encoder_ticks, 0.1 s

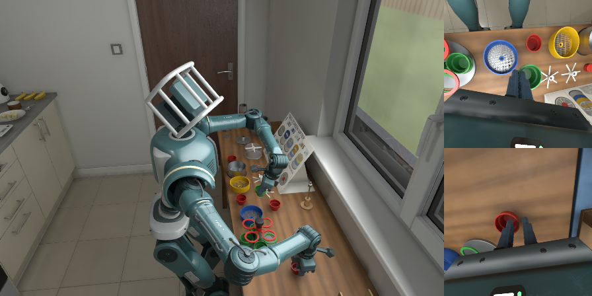R joints 69 65 -86 98 -95 72 -147, 441 -332 46, 0 12 -99, -1 -99 -12, 19. L joints 91 11 -101 93 -74 95 63, 356 25 141, -29 23 -93, 35 93 12, 3. Torso joints 410. Base. Camera 105 -1045 1057, 6 85 -53, 100 -9 -3
2828,2787,1064,3159,962,2864,374,19,3089,2170,901,3111,1205,3129,2761,3,410,0,0,2048

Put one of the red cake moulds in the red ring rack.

2815,2779,1059,3151,954,2848,374,19,3089,2169,901,3110,1205,3129,2760,0,410,0,0,2048
